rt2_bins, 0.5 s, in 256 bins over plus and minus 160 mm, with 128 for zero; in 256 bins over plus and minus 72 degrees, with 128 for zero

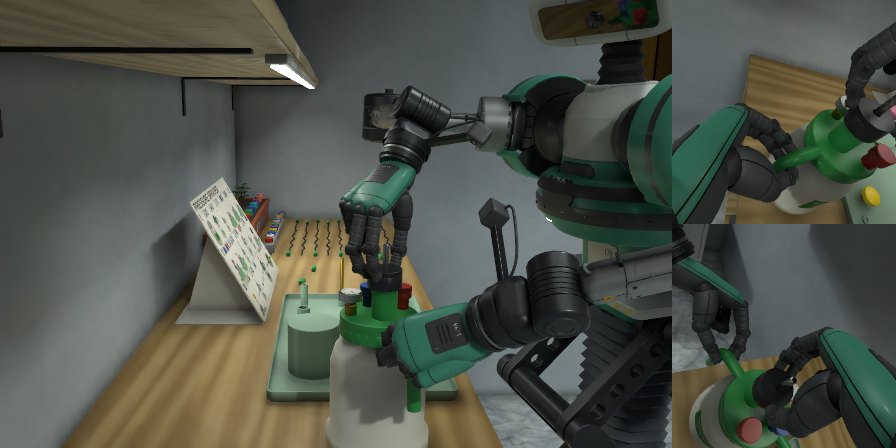R 428 117 262, -1 0 -100, 79 62 -1, 36, tips 14 19 124, 24 71 125, 6 69 124, -10 43 56, -22 42 51. L 411 195 179, -9 -81 -58, -99 -1 17, 10, tips 15 -35 124, 24 -60 125, 6 -60 125, -10 -43 56, -22 -42 51. Base. Camera 622 859 474, -17 -96 -20, -98 17 1

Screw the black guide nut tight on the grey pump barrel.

0 128 128 128 127 127 33 199 130 129 128 128 128 128 128 129 129 128 128 128 128 128 128 128 128 128 128 128 128 255 128 128 128 128 128 128 128 128 128 128 128 128 128 128 128 128 128 128
